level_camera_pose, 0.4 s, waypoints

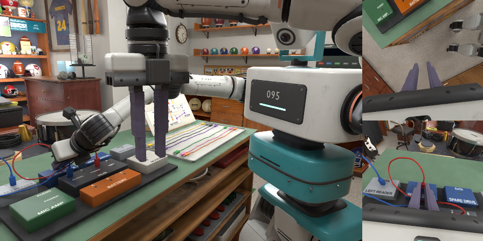R -375 311 699, -66 57 48, 60 1 80, 12. L -52 153 404, 0 100 0, 85 0 52, 26. Base. Camera 380, 0 23 97, 100 -1 0
R406578425434557548560501580012 L487538351500600500585500552026 B500500500

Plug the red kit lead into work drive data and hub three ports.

R406580425435559548559500580000 L486539351500600500585500552026
